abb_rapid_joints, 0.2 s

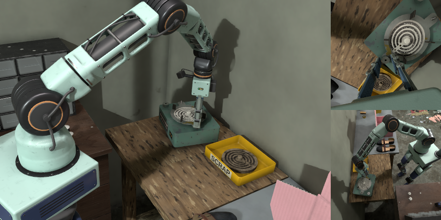R joints 20 56 26 78 -27 53 -107, 623 -44 115, 0 0 -100, 87 50 0, 35. Torso joints 428. Base. Camera -310 -622 792, 68 53 -51, 64 -77 5
MoveAbsJ [20.2,55.6,26.4,77.7,-27.3,53.3,-107.1], vmax, fine, tool0;
g_MoveTo 35.4;
Set_torso [428.1];
Set_base [0.0,0.0,0.0];

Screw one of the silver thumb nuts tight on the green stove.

MoveAbsJ [22.7,56.7,30.6,77.6,-31.3,54.4,-124.5], vmax, fine, tool0;
Set_base [-0.1,-0.1,0.0];
